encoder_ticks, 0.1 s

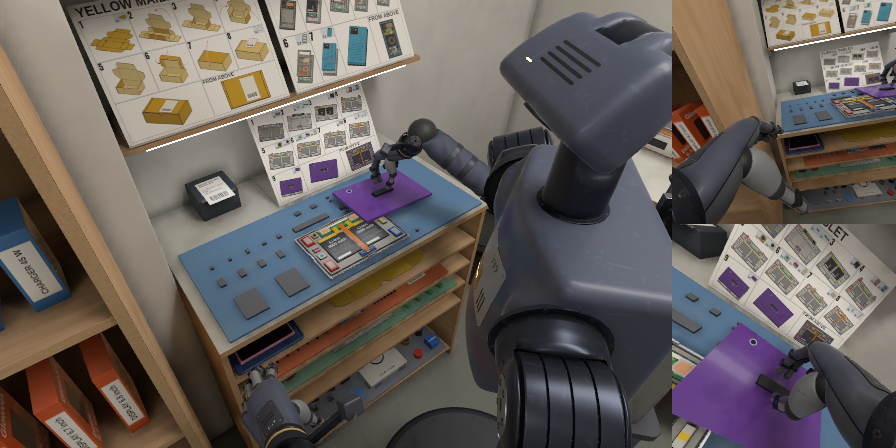R joints -20 34 45 116 34 -81 23, 353 -567 67, 6 7 -100, 75 -66 0, 28, tips 15 26 124, 24 68 126, 6 68 125, -10 40 66, -22 39 60. L joints -4 33 5 134 71 -71 5, 391 145 145, -4 -56 -83, -84 46 -27, 96, tips 15 12 123, 21 -106 124, 4 -106 125, -13 -107 122, -28 -104 102. Torso joints 688. Camera 219 468 817, 20 -73 -66, -97 -23 -4
1815,2430,2561,3372,2432,1124,2309,28,15,26,124,24,68,126,6,68,125,-10,40,66,-22,39,60,1998,2418,2100,3572,2856,1238,2108,96,15,12,123,21,-106,124,4,-106,125,-13,-107,122,-28,-104,102,688

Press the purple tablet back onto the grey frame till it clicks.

1812,2430,2566,3365,2432,1132,2303,28,15,26,124,24,68,126,6,68,125,-10,40,66,-21,39,60,1998,2419,2100,3572,2857,1238,2108,96,15,12,123,21,-106,124,4,-106,125,-13,-107,122,-28,-104,102,688
